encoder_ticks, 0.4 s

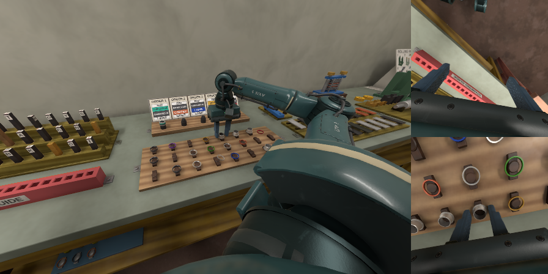R joints 95 89 -83 108 -87 101 -130, 359 -460 17, 1 0 -100, 51 86 0, 33. L joints 142 37 -117 91 130 -98 47, 427 196 207, 0 0 -100, 0 100 0, 110. Torso joints 334. Base. Head -48 35. Camera 89 -65 333, 55 -60 -57, -74 -67 0
3128,3063,1099,3279,1063,3192,567,33,3666,2471,722,3087,3524,934,2586,110,334,0,0,2048,1507,2447

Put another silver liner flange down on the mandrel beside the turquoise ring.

3128,3063,1099,3279,1064,3192,567,22,3666,2471,722,3087,3524,934,2586,110,334,0,0,2048,1508,2446
